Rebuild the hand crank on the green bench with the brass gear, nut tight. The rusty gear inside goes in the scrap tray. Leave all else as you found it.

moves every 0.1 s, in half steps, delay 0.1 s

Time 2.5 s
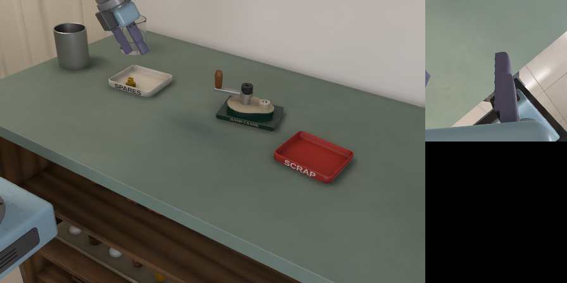C534 R471584449547588493551467421072e410492398

hold
B500496500
B500486500
B500473500
B500460500
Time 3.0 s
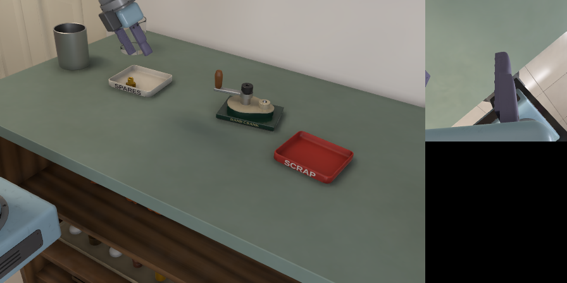C534 R474584447547588493551467421072e412492397

B499450501
B499444501
B500442500
B500442500
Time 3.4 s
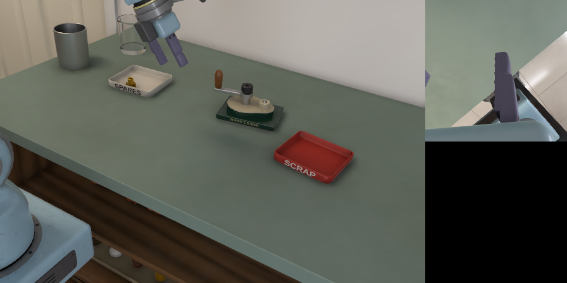C534 R494584435547588493551467421072e429492386

B499448501
B499455501
B500466500
B500479500
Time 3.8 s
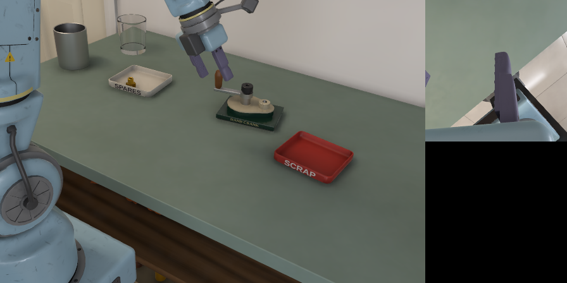C534 R513584424547588494552467421072e450492374

hold
hold
hold
hold
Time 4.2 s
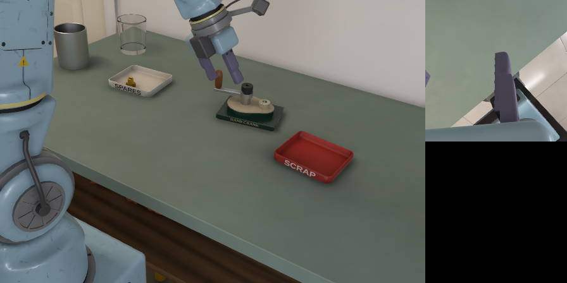C534 R515584422547588494552467421072e454492371

hold
hold
R501502506511518502500
R502504512523538502500
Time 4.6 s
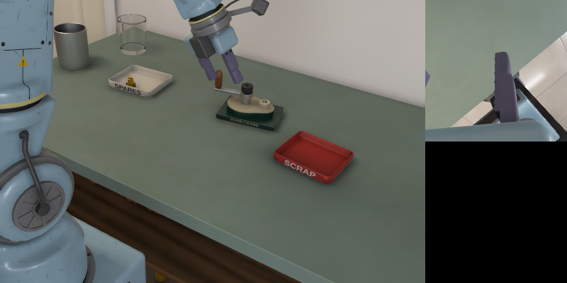C534 R515584422546588494550468420072e454492371

R504508520533558504500
R502510524542576507500
R505510526544586508500
R503512526545588510500
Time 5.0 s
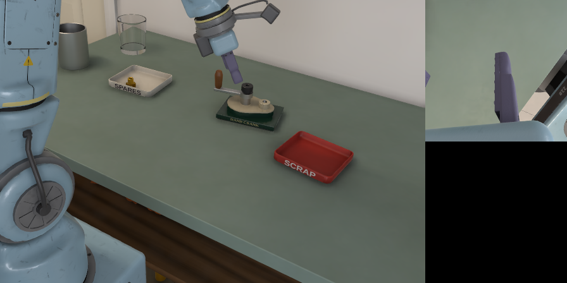C534 R516586427541591497505494400072e456492374

R503512528543588511500
R505510528540590509500
R505510528537592512500
R503510526535590512500
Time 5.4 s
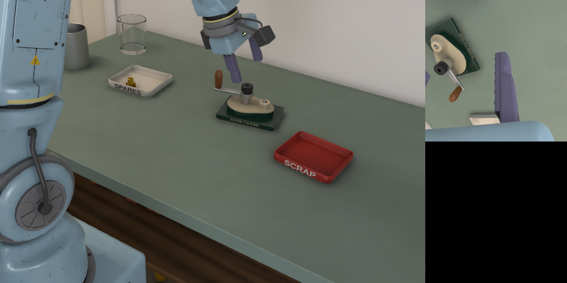C534 R517589433533594502440522423072e460494378

R503510528533592512500
R503508528533594512500
R505508526529592513500
R505508526527594515463
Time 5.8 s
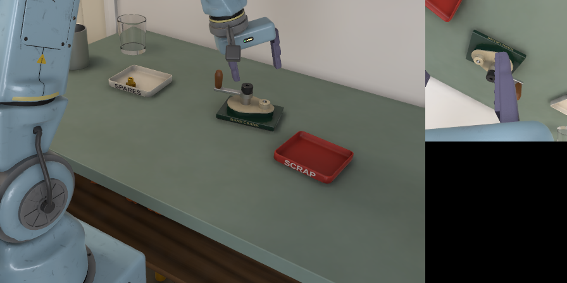C534 R518591439526596505404526487072e462496383

R505510528525594516500
R505510528525594514500
R503508526521594515500
R505506526519596517500
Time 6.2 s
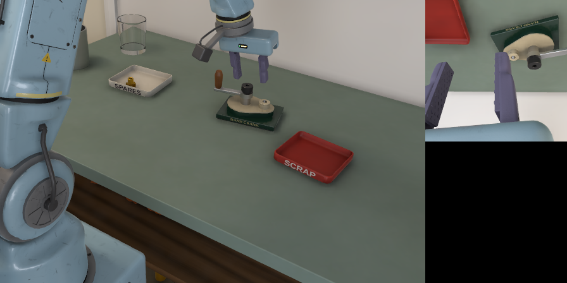C534 R519593445519598508419511558038e464498389

R505508528517596515500
R505508528517596515500
R505508526515596516500
R504508524513596514500
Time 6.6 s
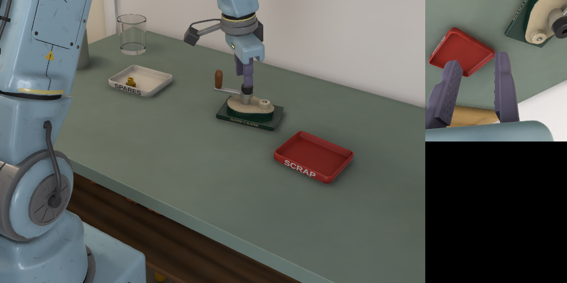C534 R520594451513599509479494598035e464501396

R505508528511598514500
R505506528511596514500
R507506525509596515500
R505506526506598513500
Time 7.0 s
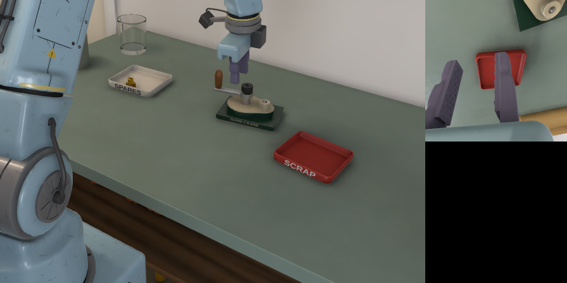C534 R521596456509599509552488584035e463505404

R505506526504596511500
R505506526504600511500
R505506526504598509500
R505506526503598508500
